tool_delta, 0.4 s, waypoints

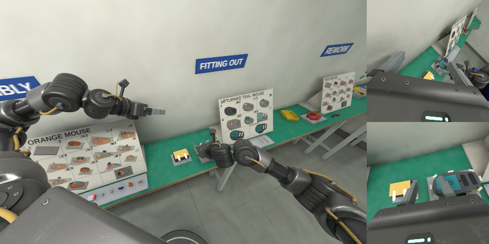R 97 543 417, -26 64 72, 94 -1 35, 53. L -134 321 448, 61 52 60, 77 -21 -61, 110. Base. Camera 642, 0 66 75, 100 0 0

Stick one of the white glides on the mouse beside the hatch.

R486416494500506501466 L499499500 B501500500
